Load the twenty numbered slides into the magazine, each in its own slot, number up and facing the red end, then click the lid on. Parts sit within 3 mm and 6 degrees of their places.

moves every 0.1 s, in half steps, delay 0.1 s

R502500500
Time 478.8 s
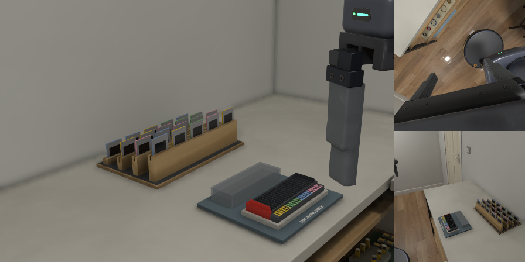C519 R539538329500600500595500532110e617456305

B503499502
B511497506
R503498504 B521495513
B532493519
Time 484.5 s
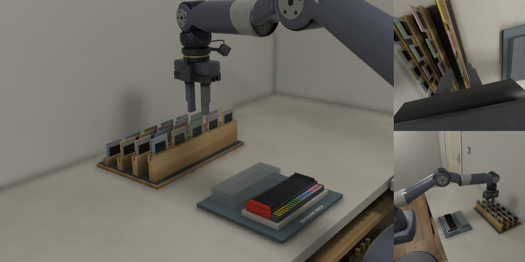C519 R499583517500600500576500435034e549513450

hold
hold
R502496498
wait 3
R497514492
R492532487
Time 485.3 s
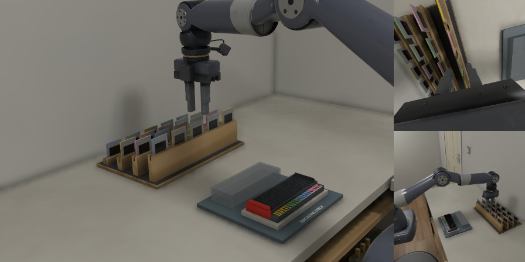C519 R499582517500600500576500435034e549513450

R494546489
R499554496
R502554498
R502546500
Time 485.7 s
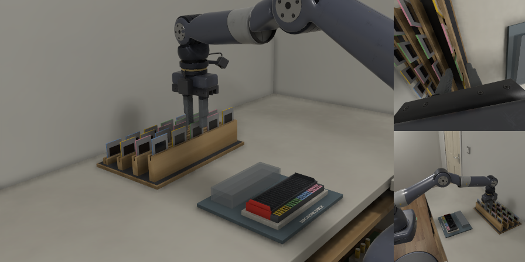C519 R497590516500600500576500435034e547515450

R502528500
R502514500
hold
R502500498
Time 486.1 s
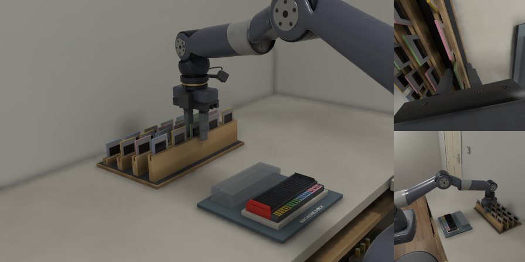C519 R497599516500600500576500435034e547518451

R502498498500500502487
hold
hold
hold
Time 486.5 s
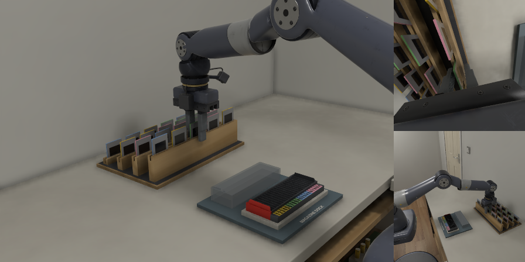C519 R497599516500600500576500435021e547517451

hold
R509498492
R518498485
R528498475
R537498467
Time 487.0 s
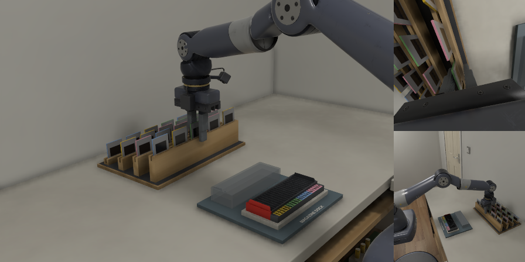C519 R498599514499600500576501435021e548514450

R544498460
R549498455
R550498452
R549498455498500498500
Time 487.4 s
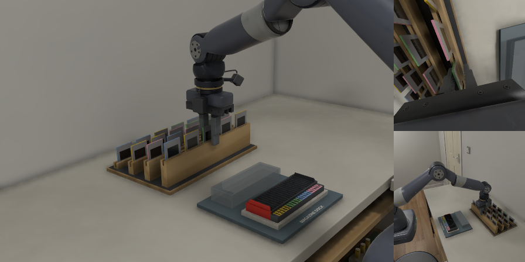C519 R507599507499600501576501435021e552502446

R544498460
R537498467
R526498475
R517498483
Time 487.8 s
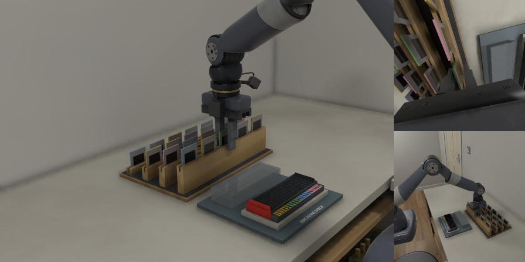C519 R515599498500600500576500435021e556493442

R510498490
hold
hold
hold
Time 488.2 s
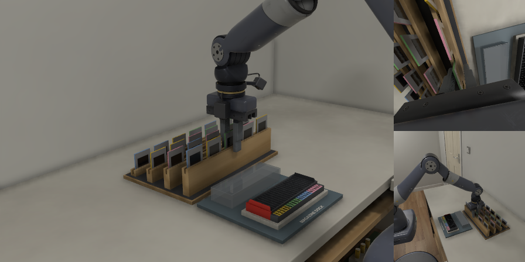C519 R517599496500600500576500435021e558491440

hold
hold
R502498500500500500512
hold
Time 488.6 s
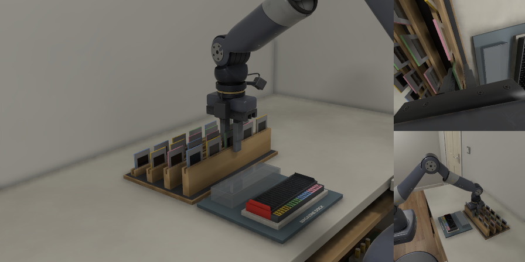C519 R518599496500600500576500435021e558491440

R502498500
hold
R502494500
R502476500
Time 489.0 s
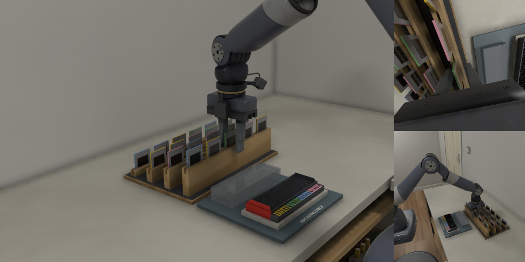C519 R518599496500600500576500435033e558491440

R500456500
R500436500
R494428501504504499505
R483432507514514498500
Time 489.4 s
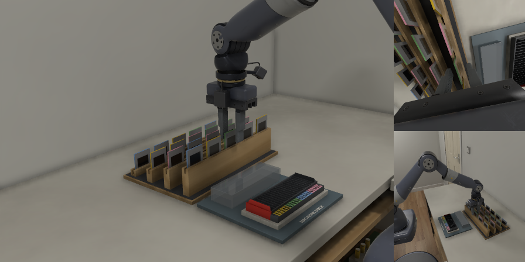C519 R518593496500600500576500435033e559487438

R472444511519524495508
R468456514523528494500
R466464516524528496504
R468470514524528496500
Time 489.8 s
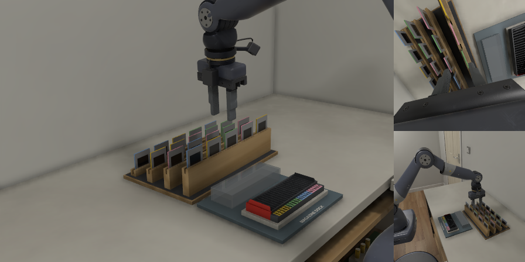C519 R513580498503599510568505427043e558483432

R468472514524528496505
R468474514524528496500
R470476514524528496504
R470478514525528493500
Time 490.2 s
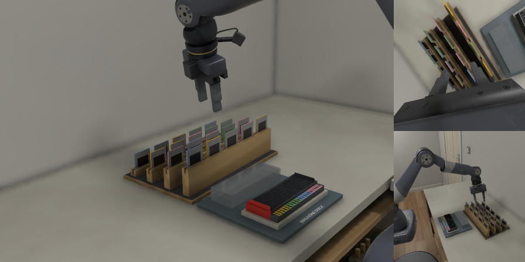C519 R505573502511595528549519415052e553484430

R470476512525528493504
R470478512524526496500
R472478513524526496500
R470482514524528496500
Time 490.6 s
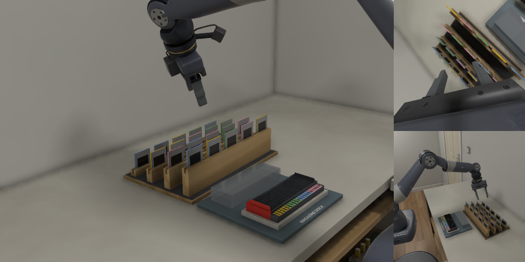C519 R498568504521589539534531411060e546490428

R470482512524528496500
R472484511523528494500
R472486511523526494500
R475490510522522496500
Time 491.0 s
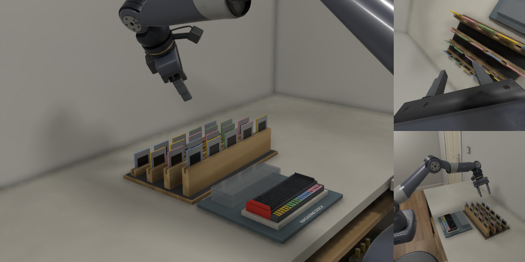C519 R491564508535580549514547413060e536500429

R481494505518518497500
R489500504512514498500
R494504503508508499500
R498502502504504499500
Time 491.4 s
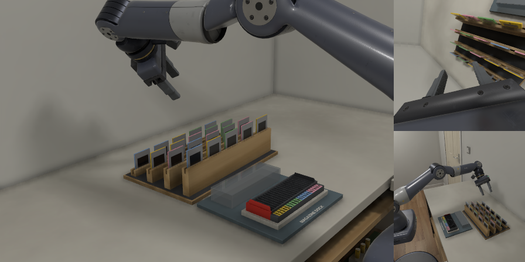C519 R486563509544573553504557418060e529514430

hold
hold
hold
hold
R506490497498494498500
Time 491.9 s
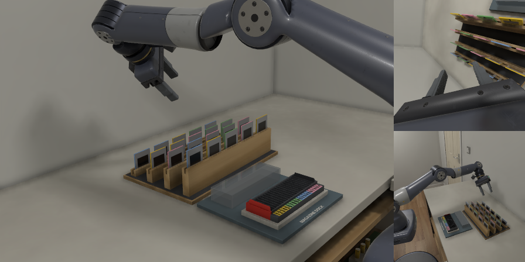C519 R485564509546571553502559419060e528517430

R507484495495488497500
R509482494493482497500
R509490492491476495500
R511494492489470494500
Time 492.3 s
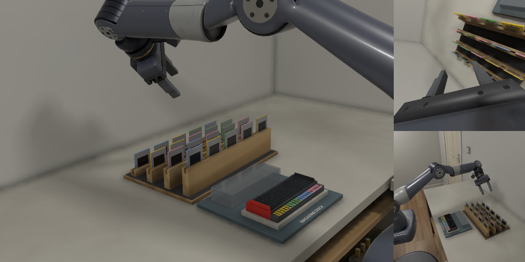C519 R486562509543572555510556418060e530510429

R512498490488466492500
R512498490486466492500
R512500488486466492500
R512502488486464492500
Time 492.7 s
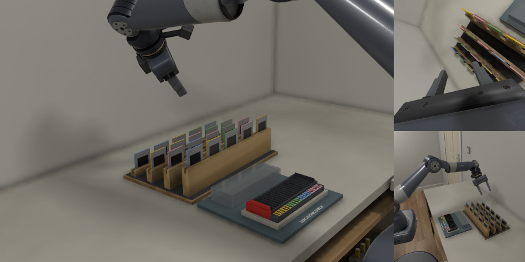C519 R488561507534575558533548419060e536498426

R514504487486466492500
R512504490487466494500
R512504490487466494500
R512506486486466492500
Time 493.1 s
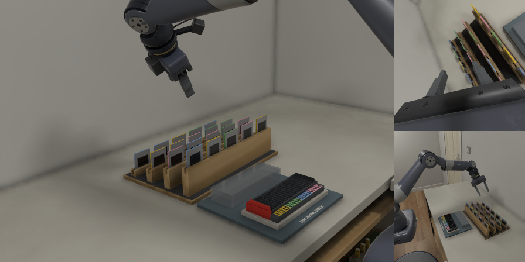C519 R490562504523578558556538426060e542489423

R512506486488464492497
R512506486488464492500
R514506487486466492500
R514508485486466492500
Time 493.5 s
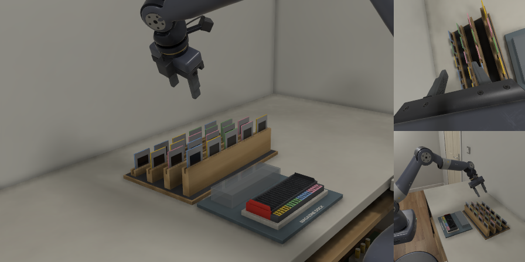C519 R492564502512582555576528441057e547484422

R514508485486464492500
R514508485486464492500
R514508485486466492500
R514510485486466492500
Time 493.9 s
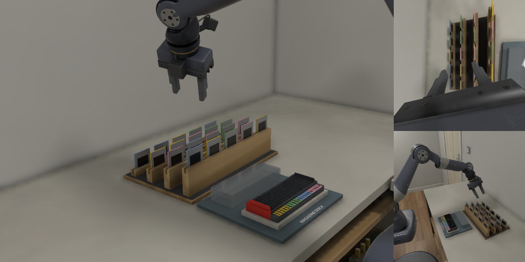C519 R494566499504587549591517462057e552480421

R514510485486466492500
R514510485486466492500
R513510483488466492500
R513510483488464492500
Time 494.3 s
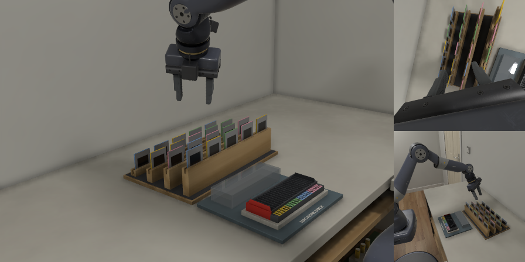C519 R497569496498592540598509485057e555478421

R514510485486464492500
R516510485486466492500
R515510483486466492500
R515510483486466492500
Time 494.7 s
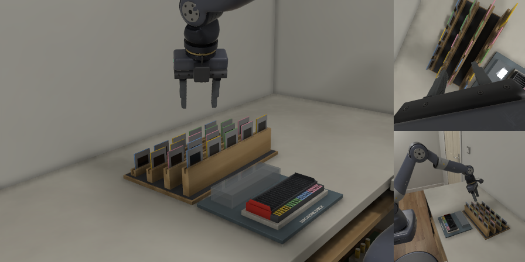C519 R499571492494595531599503511057e557477422

R516512485486464492500
R516514485486464492500
R516512485488466492500
R516512485488466492500
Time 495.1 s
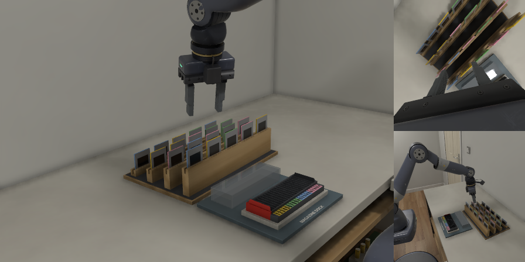C519 R502574489493598521594500534057e558477424

R515512483486464492500
R516514485486466492500
R516514485488466492500
R516514485489470494500
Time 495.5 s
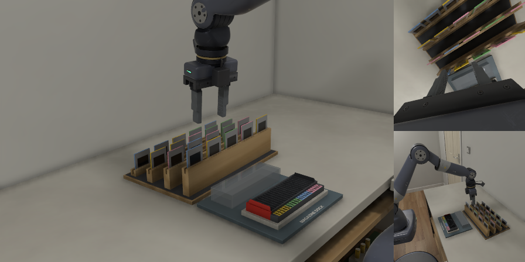C519 R505577486496600508580499560057e558478426

R514514487491474494500
R511512492493480495500
R507510495495488497500
R506506497498494498500
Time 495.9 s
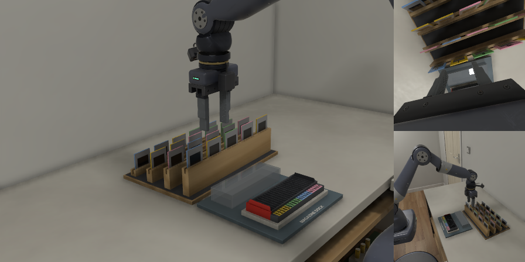C519 R507580483499600501567500575057e558480428

hold
hold
R502516498
R502532498
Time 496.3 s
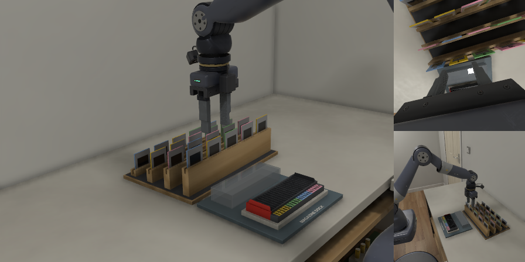C519 R508581483500600500564500576057e557481428

R502540498500502500500
R502538500
R502526500
R502510500
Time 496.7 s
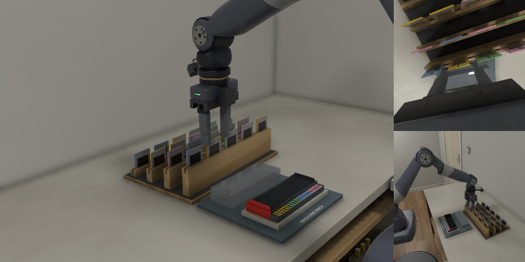C519 R508590483500600500565500576057e555484431

hold
R502500498
R502500500500500502489
hold
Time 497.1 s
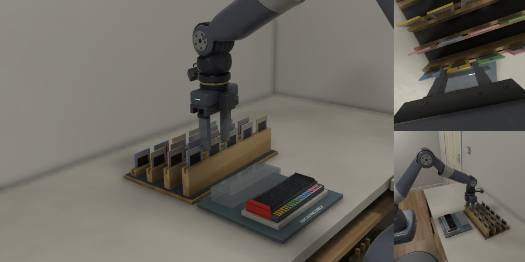C519 R508591483500600500565500576057e555484431

hold
R502498498
R502494498
R502480500
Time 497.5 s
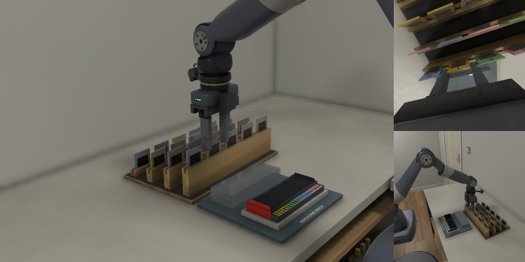C519 R508591483499600500565500576049e555484431

R504464497500498500500
R508454488500488500500
R513456479500478500500
R517466471500470500500
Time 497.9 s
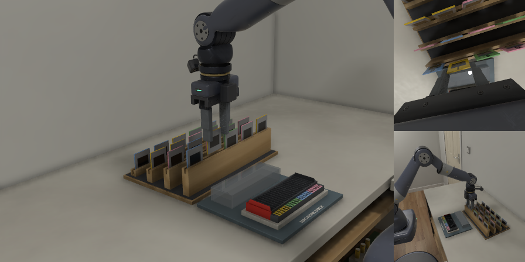C519 R508586483499600500564500577049e557481429

R520478466500466500500
R520486464500464500500
R520492464500462498500
R520494462500462498500
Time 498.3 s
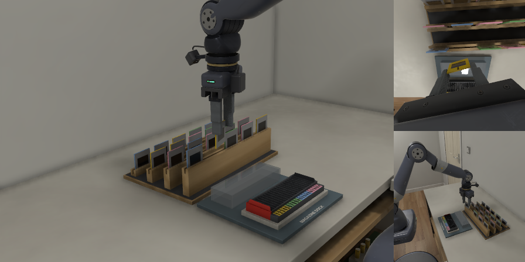C519 R511580476499600500545500590049e561475423

R520496462500462500500
R520498464500462500500
R520500466498464500500
R520500464498464500500
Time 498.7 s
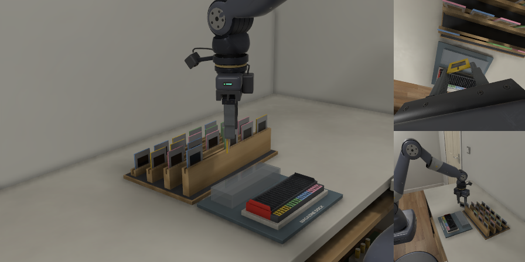C519 R515579468500600501517499599049e564471418

R520500464500462500500
R520504464500462500500
R520504464500464500500
R520504464500462500500
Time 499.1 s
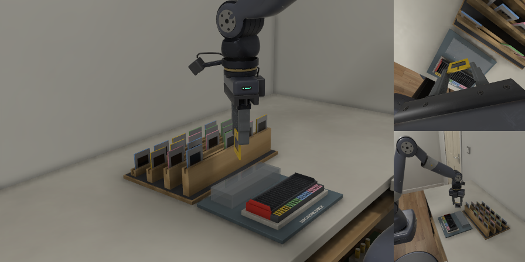C519 R520580460500600500485500599049e567468414

R520506466500462500500
R520508466498464500500
R520508464498464500500
R520510464500462500500
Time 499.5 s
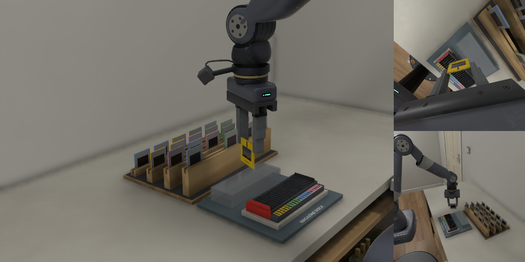C519 R524581452500600500458500591049e570465410

R520510464500464500500
R517512469500468500500
R514512475500472500500
R511512482500480500500
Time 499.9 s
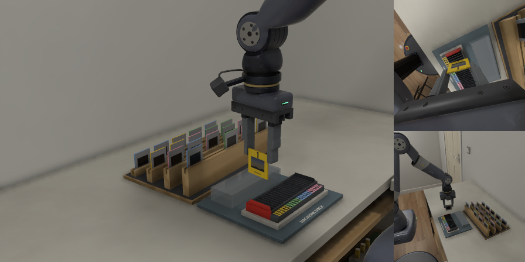C519 R527584444500600500435500576049e571464406

R508512488500488500500
R505508493500494500500
hold
hold
